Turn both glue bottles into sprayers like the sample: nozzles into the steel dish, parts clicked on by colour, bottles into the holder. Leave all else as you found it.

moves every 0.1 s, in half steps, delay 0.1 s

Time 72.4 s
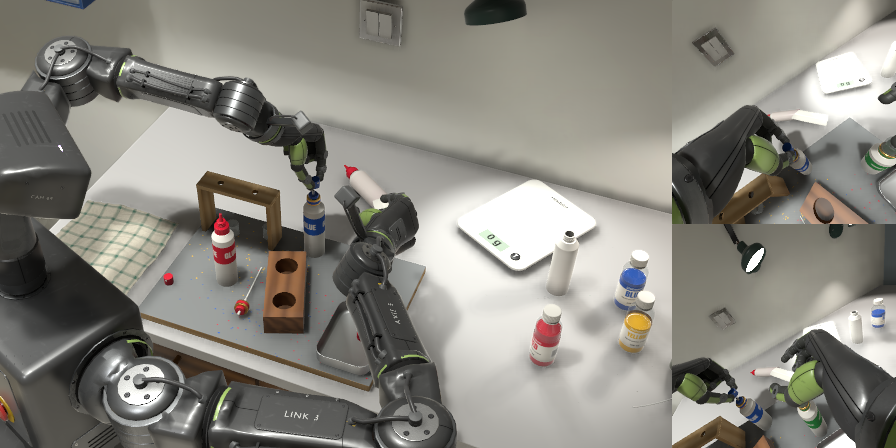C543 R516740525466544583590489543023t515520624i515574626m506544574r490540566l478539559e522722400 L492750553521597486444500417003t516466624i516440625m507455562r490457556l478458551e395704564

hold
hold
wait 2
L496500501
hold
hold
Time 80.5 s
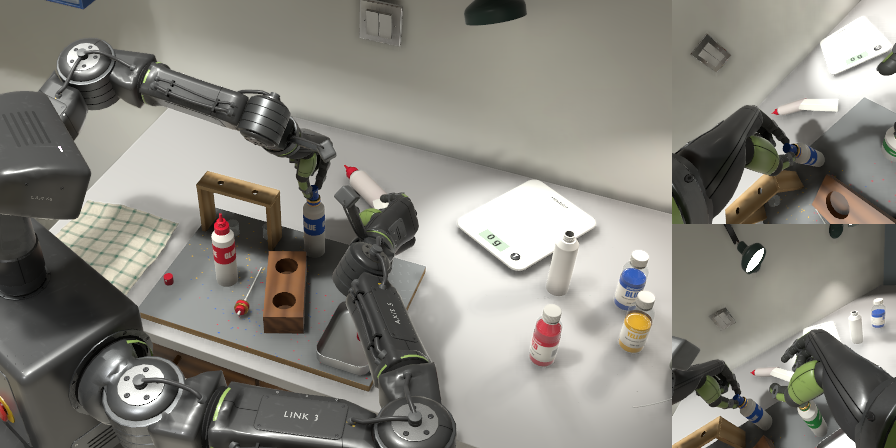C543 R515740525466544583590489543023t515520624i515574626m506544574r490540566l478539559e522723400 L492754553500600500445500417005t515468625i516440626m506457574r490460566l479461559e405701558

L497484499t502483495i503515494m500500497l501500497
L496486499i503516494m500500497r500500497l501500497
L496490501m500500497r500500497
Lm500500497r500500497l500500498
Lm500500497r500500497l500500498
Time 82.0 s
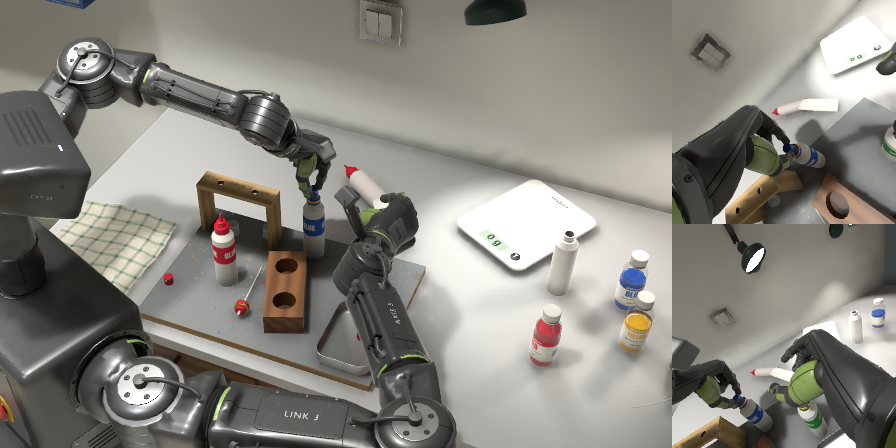C543 R516740525466544583590489543023t515520624i515574626m506544574r490540566l478539559e522722400 L492755553500600500444500417005t515468624i517440626m506456565r490459557l478459552e405701558

L496498499t500509500i499491500m500500504r499500503l501501502
L496494499t500506500i499493500m500500505r499501504l501502503
L497480499m500500503l500501505
L498466501i499499500m500500502r500499504
L500450513500502500500m500500502r500499504l500500502
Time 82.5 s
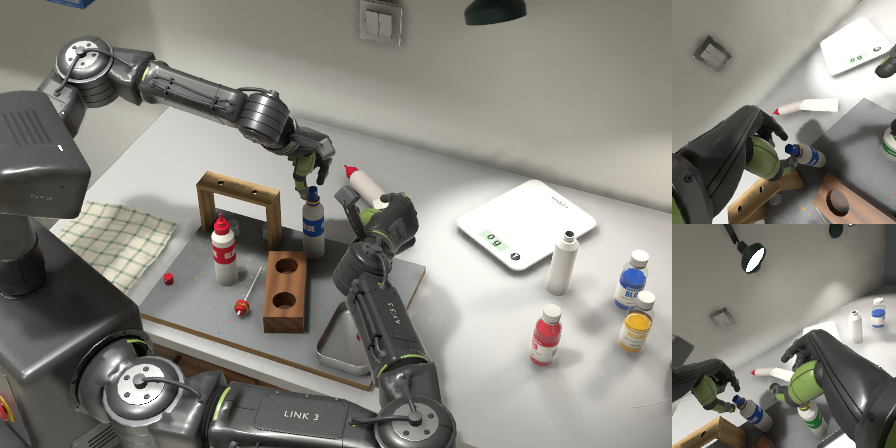C543 R516740525466544583590489543023t515520624i515574626m506544574r490540566l478539559e522722400 L492752552500600500445500417017t515476624i516431626m506456569r490461562l478462556e405700558

L503442529497504499500t500504500i499496500l501500502
L501446548493514498500m500500502r500500502
L495458564487524498500t500503500m500500502
L484484570482536495500m500500502e453524536
L473512567477546495500m500500502
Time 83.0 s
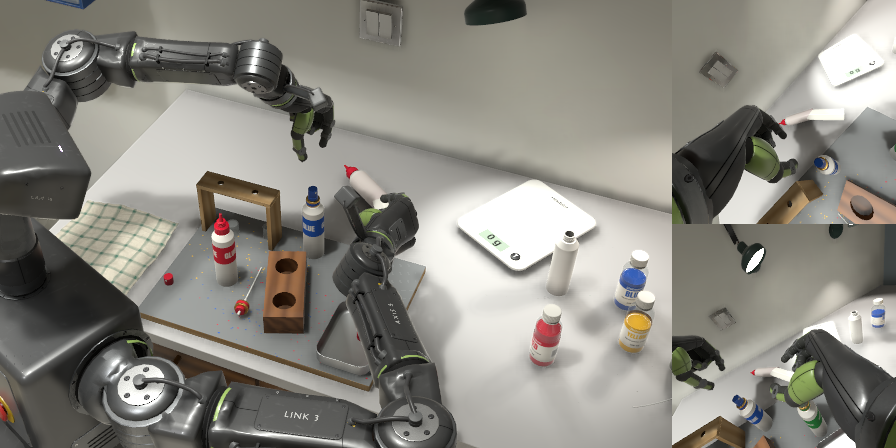C543 R516740525466544583590489543023t515520624i515574626m506544574r490540566l478539559e522722400 L491740564501600493434495425023t515479624i515427626m506456572r490460566l479462559e400699560

L466532557475550495500
L461546544473550496500
L458554534475550493500
L456558527475550493500
L457560518475550495500
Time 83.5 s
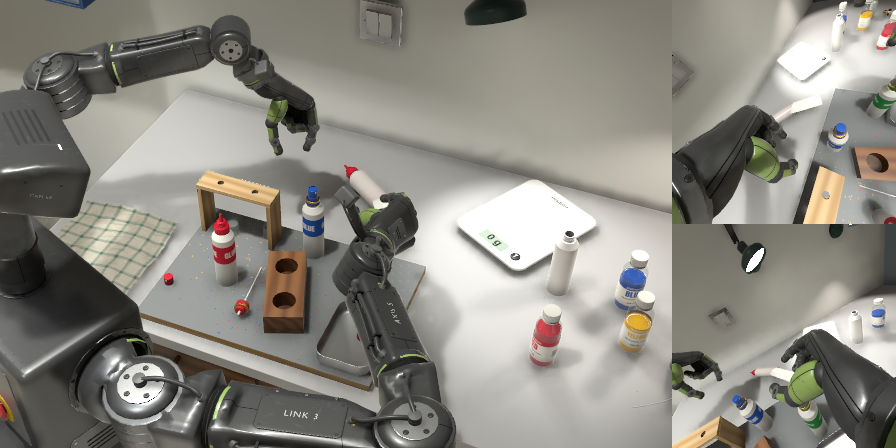C543 R515740525466545583590489543023t515520624i515574626m506544574r490540566l478539559e522722400 L481751576498595469407487466023t515479624i515427626m506457574r490460566l479462559e387714570

L456562512475552495500
L456562506475552495500
L455560497475552495500
L455558491473552496500
L455558485473550496500
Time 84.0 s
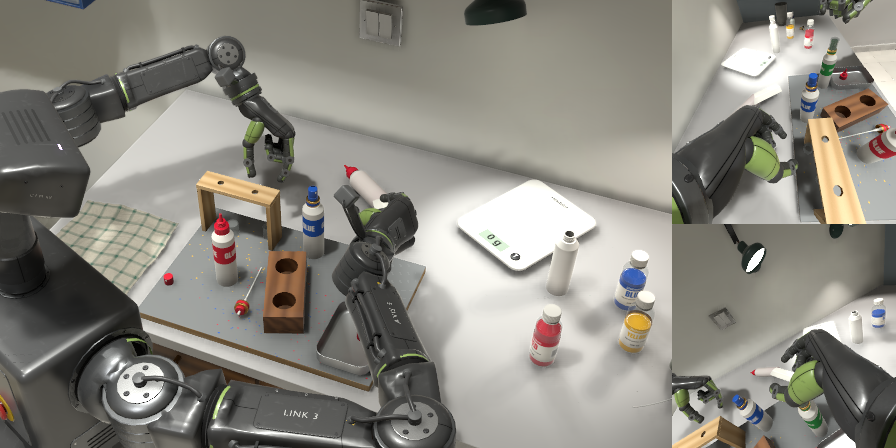C543 R515740525466545583590489543023t515520624i515574626m506544574r490540566l478539559e522722400 L469768577483586452402490516023t515479624i515427626m506457574r490460566l479462559e388731570

L455554478477546495500
L456548474480542496500
L465536475487530498500
L475524481493516498500
L486510490497508499500
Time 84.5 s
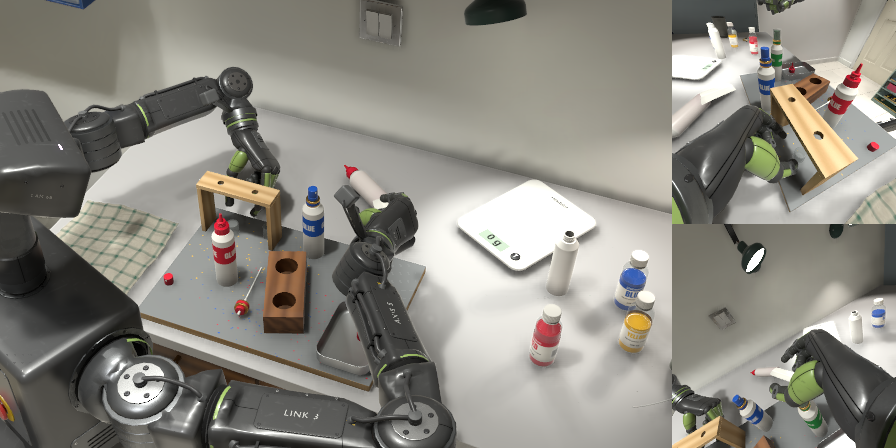C543 R515740525466545583590489543023t515520624i515574626m506544574r490540566l478539559e522722400 L458781571468578446414500551023t515479624i515427626m506457574r490460566l479462559e396741566

hold
hold
hold
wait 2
L499496496
hold
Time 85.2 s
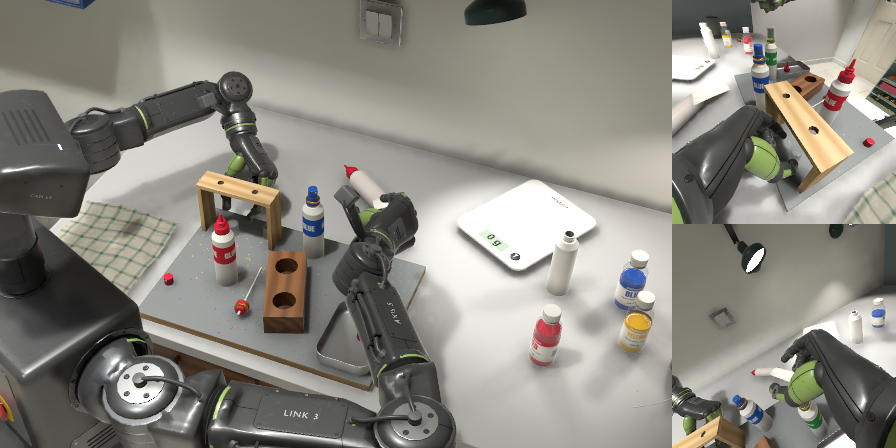C543 R515740525466545583590489543023t515520624i515574626m506544574r490540566l478539559e522722400 L457782570467577446415500553023t515479624i515427626m506457574r490460566l479462559e396742566

hold
hold
L496502499
L493506498e497498503
L492512494
L489516491
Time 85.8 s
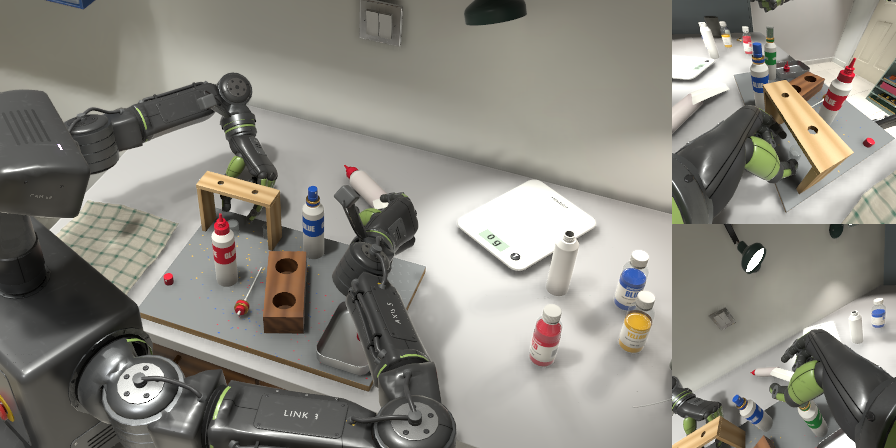C543 R515740525466545583590489543023t515520624i515574626m506544574r490540566l478539559e522722400 L457783570467577446415500553023t515479624i515427626m506457574r490460566l479462559e395742566

L488518489
L490516488t500495500i500506500
L491512490
L494506494i500506500
L497502497t500497500i500506500
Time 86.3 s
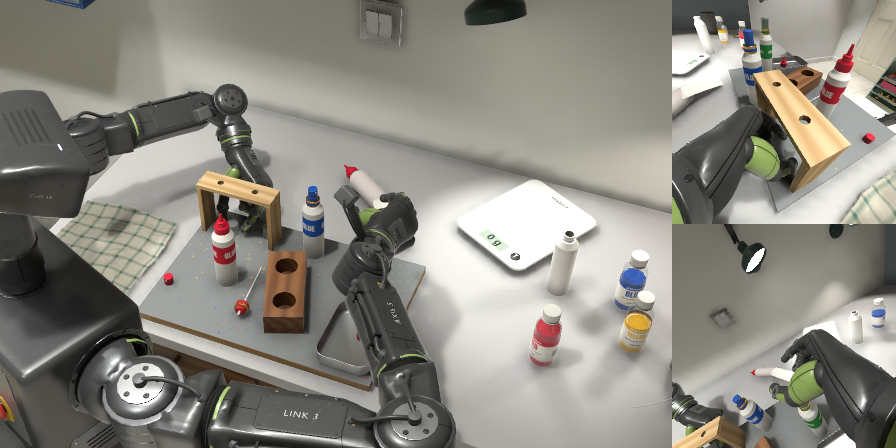C543 R515740525466545583590489543023t515520624i515574626m506544574r490540566l478539559e522722400 L455787567467577446415500553017t515476624i515431626m506457574r490460566l479462559e390745567

L497500497t500497500i500506500
Lt500497500i501507500
Lt500496500i501507500
Lt501500500i500503499
Lt501494499i501507498r500500499l500499500
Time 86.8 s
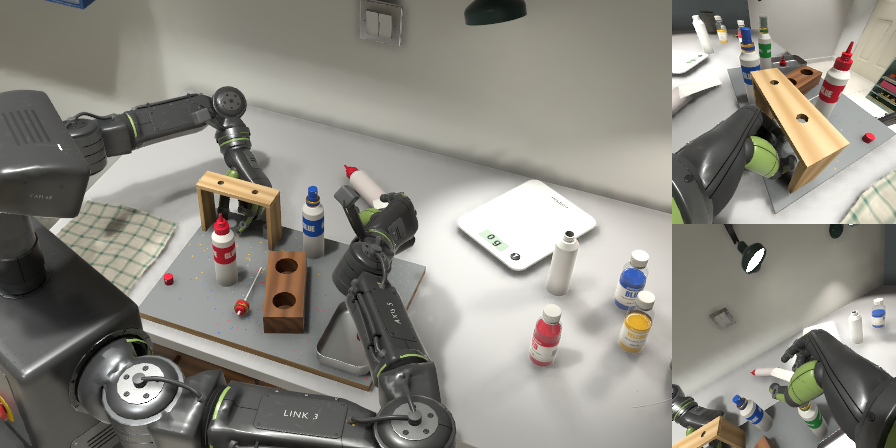C543 R515740525466545583590489543023t515520624i515574626m506544574r490540566l478539559e522722400 L454788567467577446415500553011t515473624i516438626m506456574r490460566l479462559e389745568

L498498501t501488497i502511496m500500497r500500497l500499498
L501492504t501484495i502513495l501500497
L504484507t501485496i502513495m500500497r500500497l501500497
L505472517506496498500t501485496i502515495m500500497r500500497l501500498
L507462529511490496500m500500497r500500497l500500498
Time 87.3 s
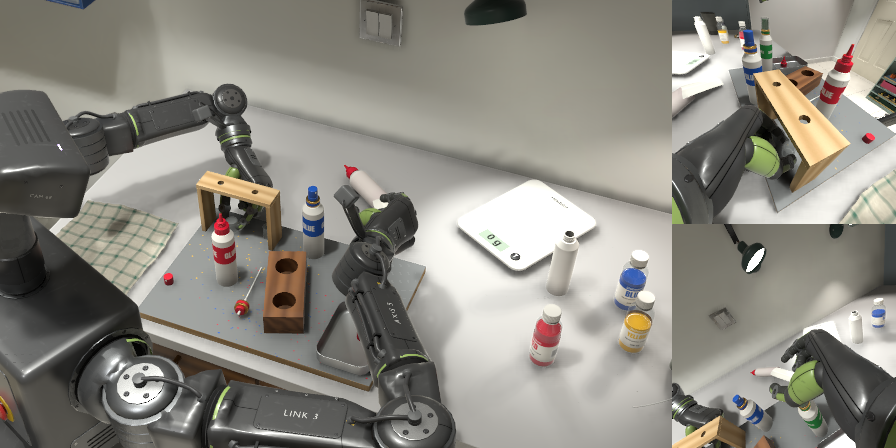C543 R515740525466545583590489543023t515520624i515574626m506544574r490540566l478539559e522722400 L455786568467577446415500553009t515471624i516440625m506456571r490460563l479461556e391744567

L506446540517484495500m500500497r500500497l500500498
L506436544521478493500
L509422541518470492500m500500497r500499497l500499498e462454518
L514414531510466493500e467456515
L523410514498464492500e478468509
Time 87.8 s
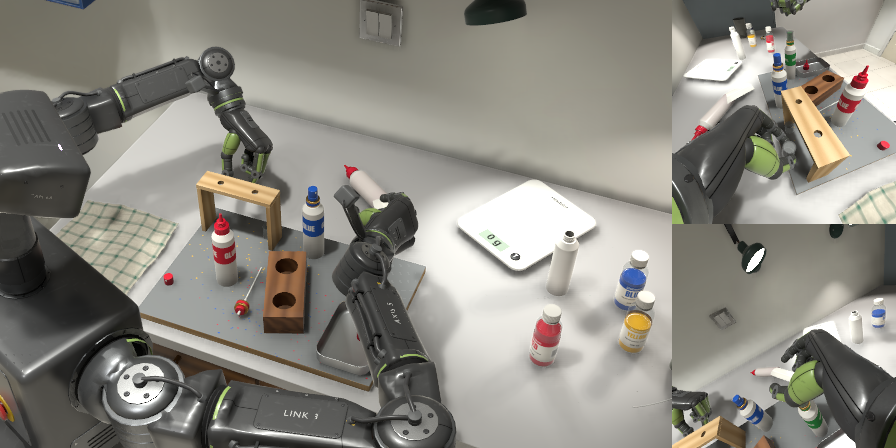C543 R515740525466544583590489543023t515520624i515574626m506544574r490540566l478539559e522722400 L457774577477585453408497540009t515472624i516440626m507456568r490460559l479461554e385735571

L532414496489464493500m500500497r499499498l500499499e481472506
L540426475484466495500e484484503
L544438459479466494500e482496504
L548454445479466494500m500499499r500498499l500499499
L551468436481468493500
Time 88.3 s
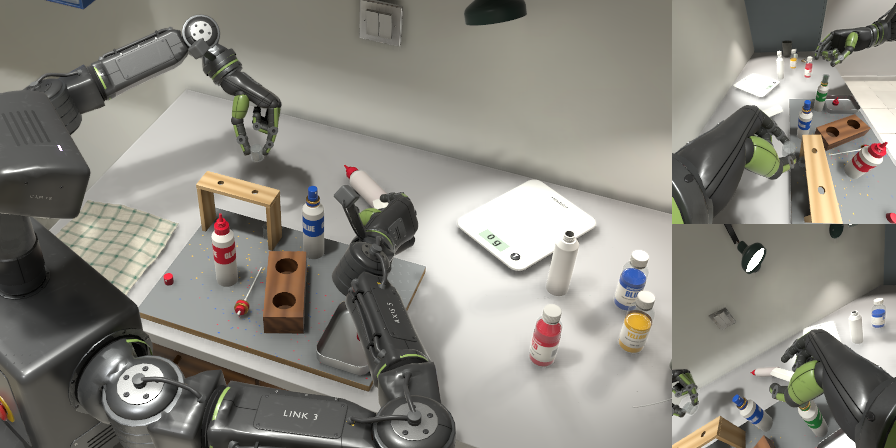C543 R515740525466545583590489543023t515520624i515574626m506544574r490540566l478539559e522722400 L468750576502581442400505504009t515472624i516440626m507456563r490458556l478459552e379729572

L557484427484474495500
L561496428489482497500
L560502437497492503500e544492492
L555506449503500510500e559480488
L538506467506504511500e551480488
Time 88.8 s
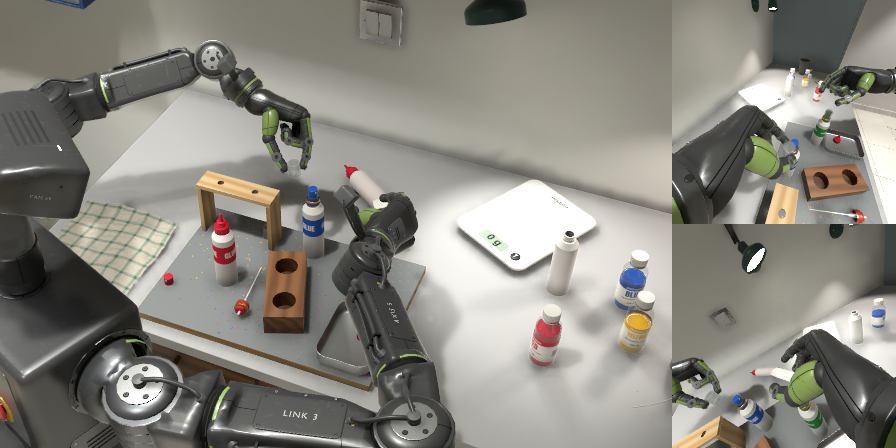C543 R515740525466545583590489543023t515520624i515574626m506544574r490540566l478539559e522722400 L485746558516574435402506483009t515472624i516440626m507455563r490457556l478458551e381730572

L520504483505504509500
L506500494
L499498498
hold
hold
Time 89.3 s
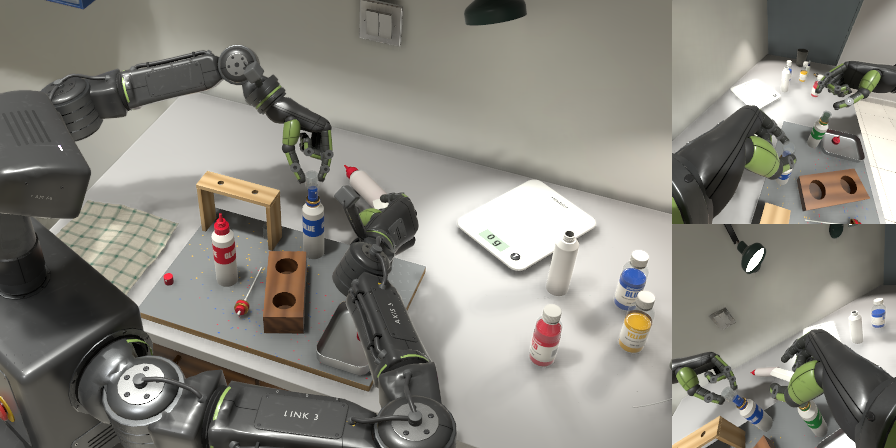C543 R515740525466544583590489543023t515520624i515574626m506544574r490540566l478539559e522722400 L491748553510577437401500485009t515472624i516440626m507455563r490457556l478458551e389726570

L498498501t502484496
L498500501
L498506501
L497510499
L497516499
L498520501
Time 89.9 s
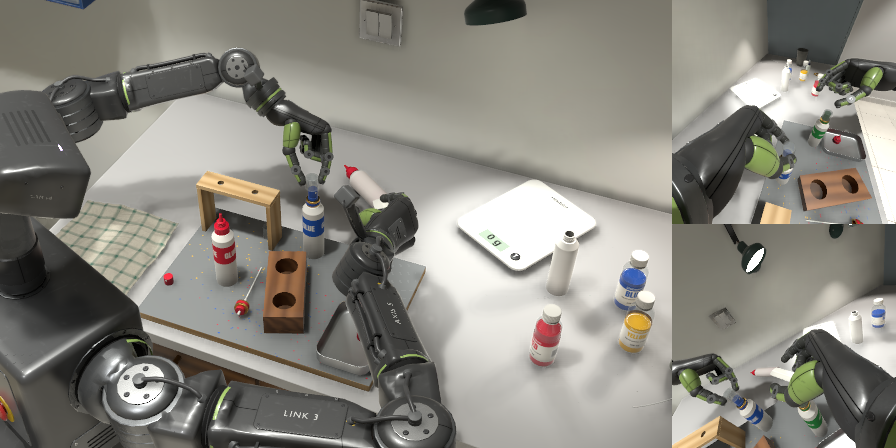C543 R515740525466544583590489543023t515520624i515574626m506544574r490540566l478539559e522722400 L492750553510577437401501485009t515471624i515440626m507455563r490457556l478458551e389727570

L498520501
L498518501
L497514499
L497510499
hold
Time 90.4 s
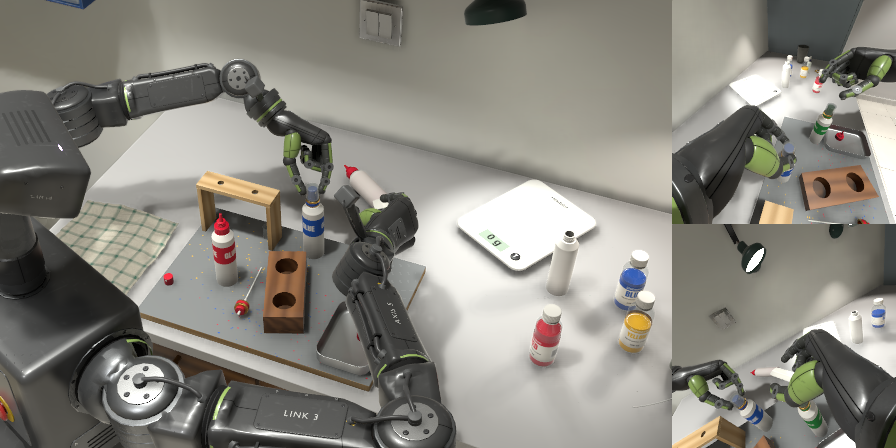C543 R515740525466545583590489543023t515520624i515574626m506544574r490540566l478539559e522722400 L492755553510577437401501485009t515471624i515440626m507455563r490457556l478458551e389730570

hold
Lt501488497i502512496
Lt500496499i500504499
Lt500501500i500499500
Lt500503500i500497500
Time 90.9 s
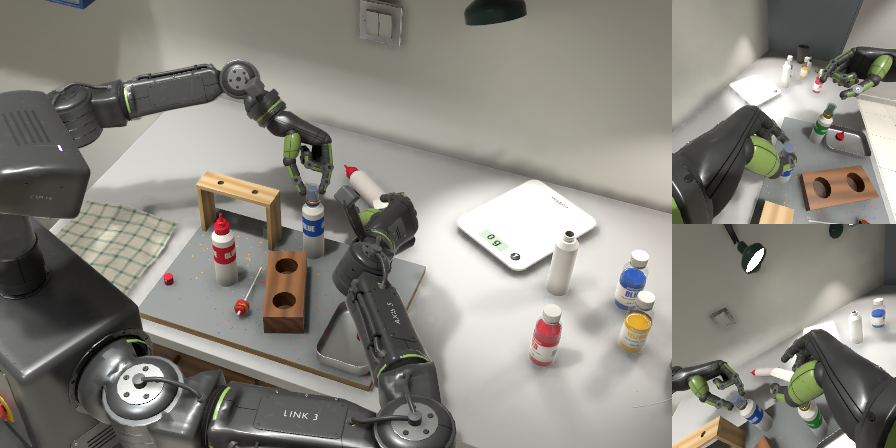C543 R515740525466544583590489543023t515520624i515574626m506544574r490540566l478539559e522722400 L492755554510577437401501485010t516472624i515439626m507455563r490457556l478458551e389731570

Lt500505500i500495500
Lt499509500i499488499m500501505r500502504l500502504
Lt499505500i499491500m500501504l500501503
Lt500501500i500495500m500502508r500502507l501502506
Lm500501507r500500504l501500503
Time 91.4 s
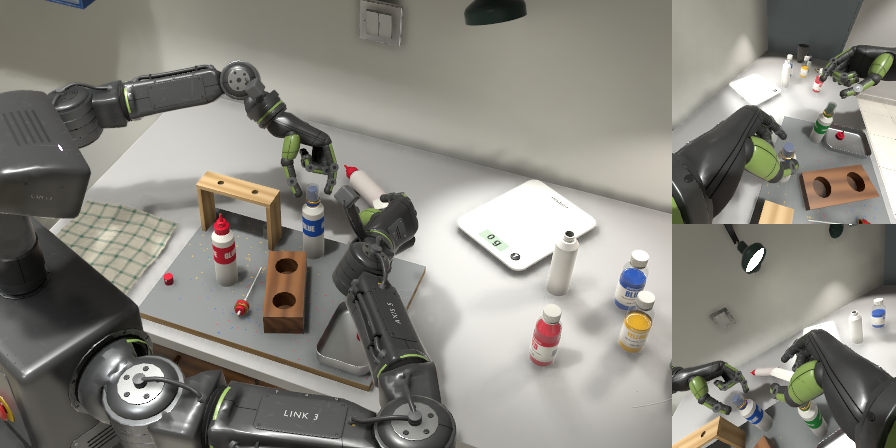C543 R515740525466545583590489543023t515520624i515574626m506544574r490540566l478539559e522722400 L492756554510577437401501485023t515480624i515428625m507456567r490459559l478460554e389731570

L496496499t500499500r500500504l500500503
Lm499499503l500500502
L496496499r500500502
L496494499r500500502
L496492499m500500501l501500501
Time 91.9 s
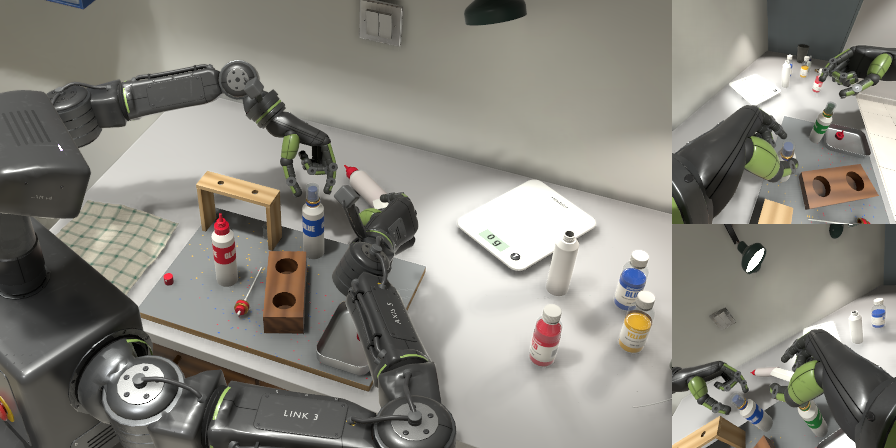C543 R515740525466544583590489543023t515520624i515574626m506544574r490540566l478539559e522722400 L491755553510577437401501485022t515479624i515427626m506456574r490459565l478460558e388731570

L496486499r500501501
L497478499503500501500
L497470499506500500500l500501501
L497466499515500500500
L494464500523500501500
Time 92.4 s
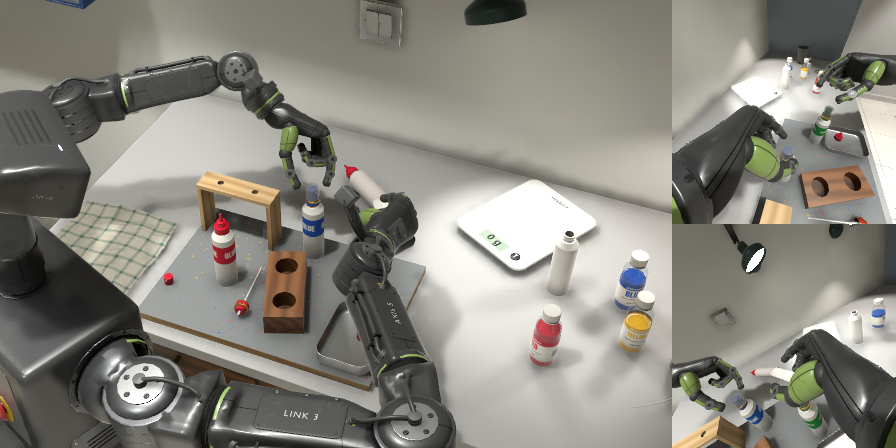C543 R515740525466544583590489543023t515520624i515574626m506544574r490540566l478539559e522722400 L491750554510579439401501485022t515479624i515427626m506457574r490460566l479461560e388728570

L491468499530500501500
L489476497534500500500e487456500
L483488493535498499500
L480498490536498501500
L480508490534500502500
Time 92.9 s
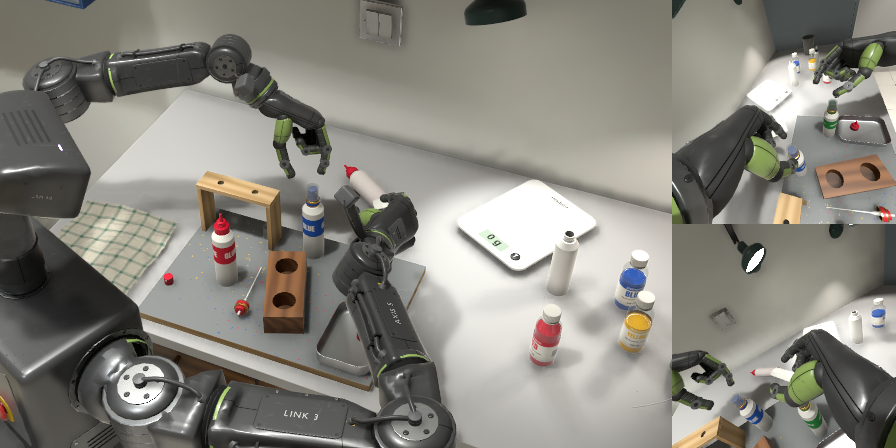C543 R515740525466544583590489543023t515520624i515574626m506544574r490540566l478539559e522722400 L489745554509592462401504485022t515479624i515427626m506457574r490460566l479461560e386717570

L484512488532500500500
L486510490523500499500
L491508492515500500500
L495510497
L497512499
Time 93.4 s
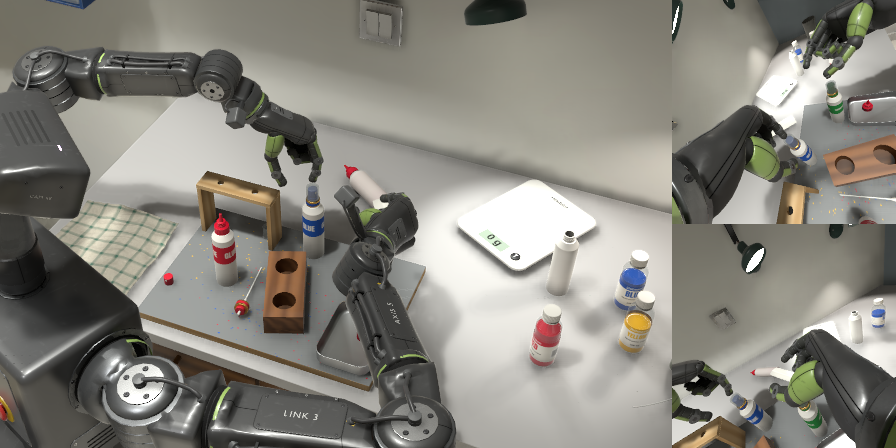C543 R515740525466544583590489543023t515520624i515574626m506544574r490540566l478539559e522722400 L485749552508599487401506486022t515479624i515427626m506457574r490460566l479461560e383712570

L498518501
L497520499
L496524499i500501500
L496530499
L496536499e500502500
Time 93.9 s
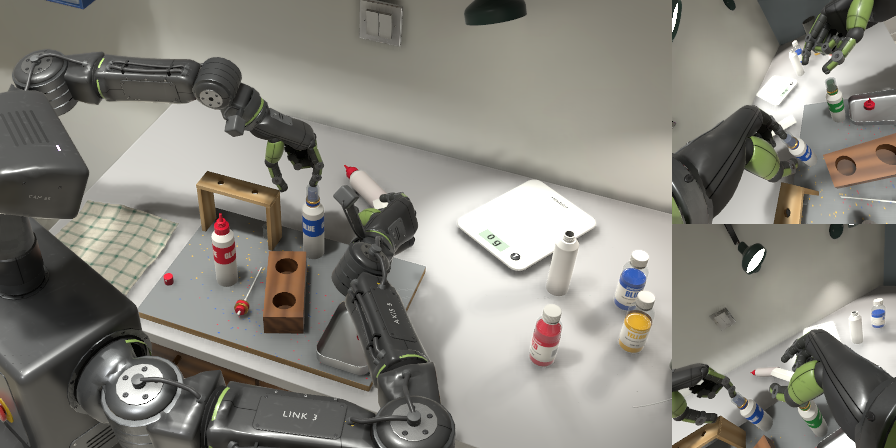C543 R515740525466544583590489543023t515520624i515574626m506544574r490540566l478539559e522722400 L485751552510599487401508486021t515479624i515428625m506457574r490460566l479461560e383714570

L496538499e502502499
L494538500e506510500
L494538500499500511500e506510500
L496528499e508508499
L496520499e510506499
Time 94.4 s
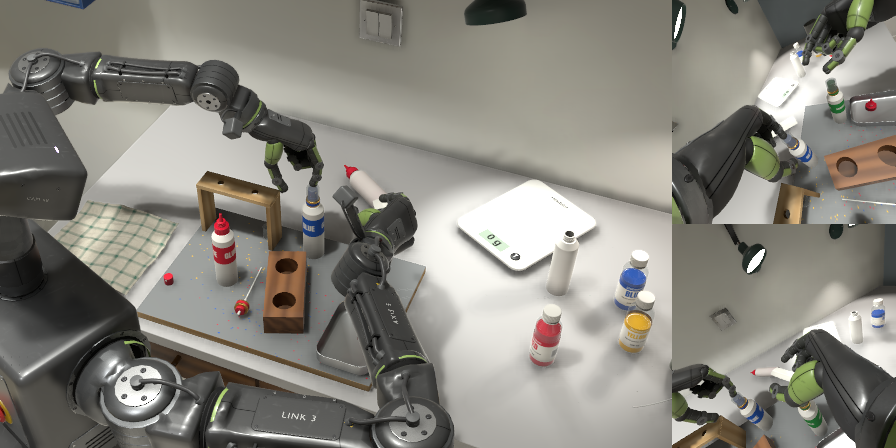C543 R515740525466544583590489543023t515520624i515574626m506544574r490540566l478539559e522723400 L485751552512599488402510486021t515479624i515428625m506457574r490460566l479461560e382713571

L496510499i499501501e508498498
L494500500
L496494499
L497488499t500499500i500502500
L506486498503500503500
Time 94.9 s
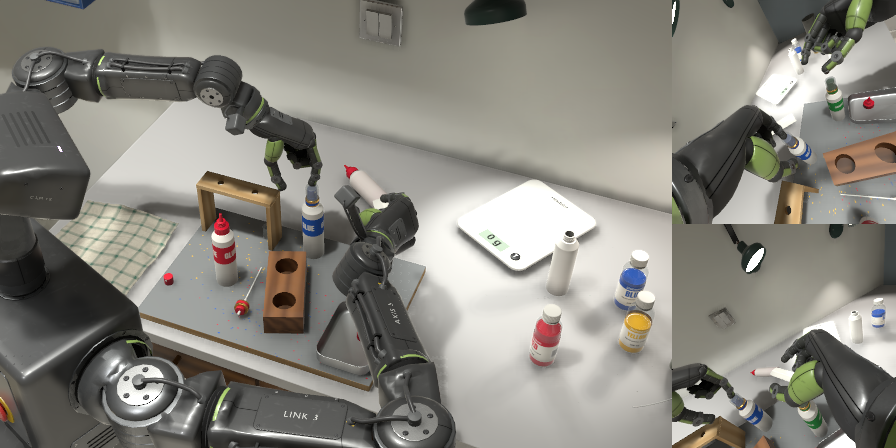C543 R516740525466545583590489543023t515520624i515574626m506544574r490540566l478539559e522723400 L485750552508599487401506486021t515479624i515428626m506457574r490460566l479461560e383713570

L514488498510500505500
L524494497515500508500i500500499
L530498497518500509500
L523512499513500507500
L511524501507500502500
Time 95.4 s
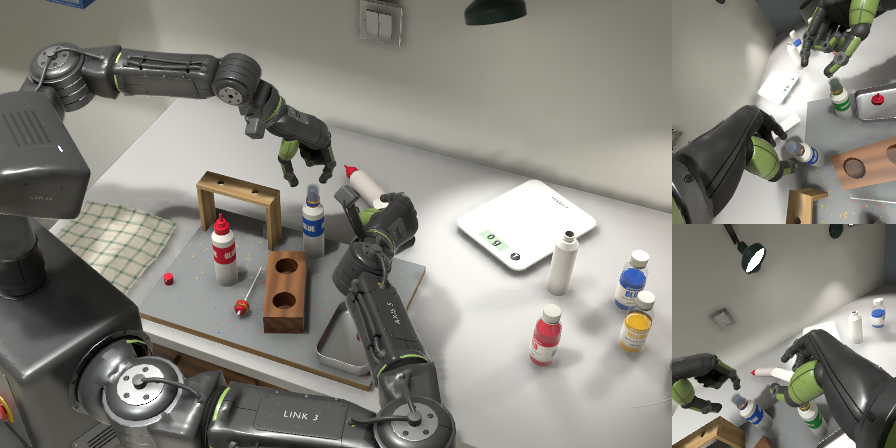C543 R516740525466544583590489543023t515520624i515574626m506544574r490540566l478539559e522722400 L491749552501600498401501486020t515478624i515429625m506457574r490460566l479461560e391709567

L501526502
L496518499502500499500
L496508499
L497502499500500500500
hold
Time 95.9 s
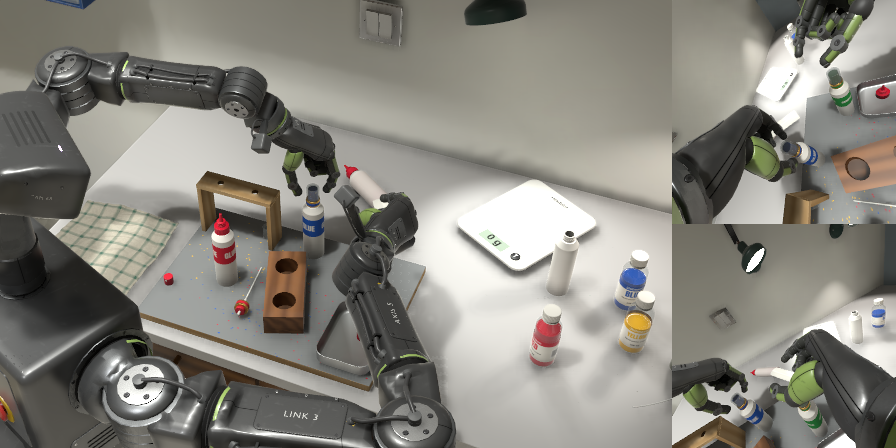C543 R515740525466544583590489543023t515520624i515574626m506544574r490540566l478539559e522722400 L491755552501600500401501486020t515478624i515429625m506457574r490460566l479461560e393710567

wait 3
Lt500495500i500504500
hold
Lt500495500
Lt500496500i500504500
Lt500496500
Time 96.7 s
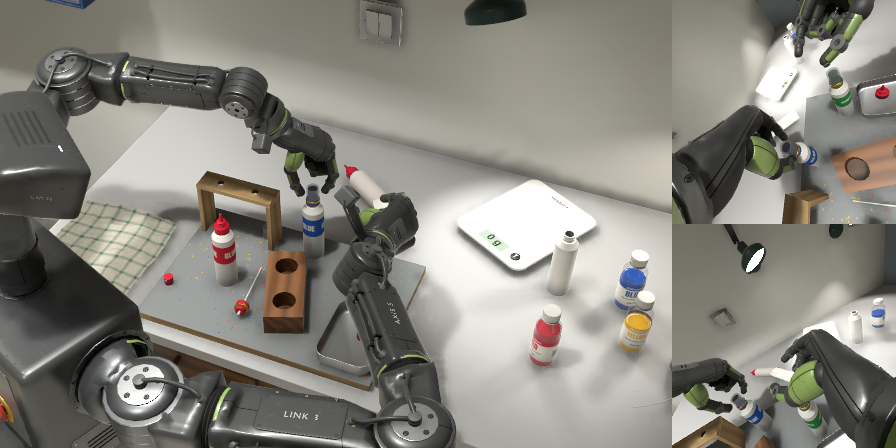C543 R515740525466544583590489543023t515520624i515574626m506544574r490540566l478539559e522723400 L491755552500600500401500486014t516473624i515432625m506457574r490460566l479461560e393711567

Lt500496500i500504500
Lt499496500i500504500
Lt499500500i500501500
Lt500494498i501506498m500500499r500500499l500499499
Lt502487496i502512496m500500497r500500497l501500497
